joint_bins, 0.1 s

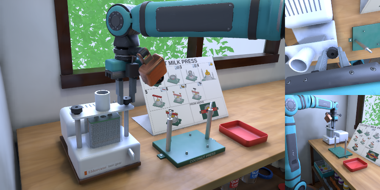R joints -30 -4 97 0 87 -155, 543 273 1028, 0 0 -100, 8 -100 0, 29. Camera -53 550 1265, 83 -46 -32, -48 -88 2

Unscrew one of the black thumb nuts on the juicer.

128 128 128 128 127 168 102
